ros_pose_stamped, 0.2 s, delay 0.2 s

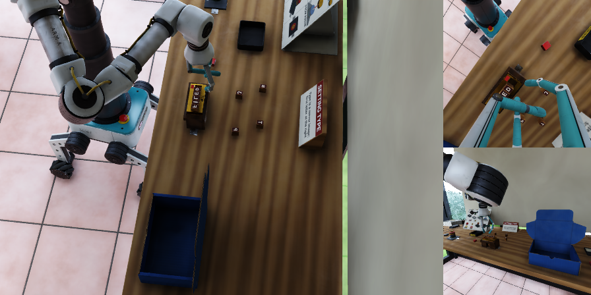R 451 -140 110, 1 8 -100, 95 30 4, 58, tips 0 53 154, 23 13 200, -23 13 200. Base. Camera 761 -1141 1568, -11 47 -87, 97 26 2
pose: {position: {x: 0.4512, y: -0.1399, z: 0.1101}, orientation: {x: -0.592, y: -0.805, z: -0.038, w: 0.019}}
gripper: {position: 0.0584}
thumb: {thumb_x: 0.0000, thumb_y: 0.0532, thumb_z: 0.1540}
index: {index_x: 0.0233, index_y: 0.0132, index_z: 0.1995}
middle: {middle_x: -0.0231, middle_y: 0.0134, middle_z: 0.1996}
base: {forward: 0.0000, left: 0.0000, turn_left: 0.000}

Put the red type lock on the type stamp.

pose: {position: {x: 0.4448, y: -0.0869, z: 0.0878}, orientation: {x: -0.370, y: -0.910, z: -0.178, w: 0.054}}
gripper: {position: 0.0585}
thumb: {thumb_x: 0.0000, thumb_y: 0.0532, thumb_z: 0.1537}
index: {index_x: 0.0235, index_y: 0.0132, index_z: 0.1995}
middle: {middle_x: -0.0231, middle_y: 0.0136, middle_z: 0.1995}
base: {forward: -0.0001, left: 0.0001, turn_left: 0.000}
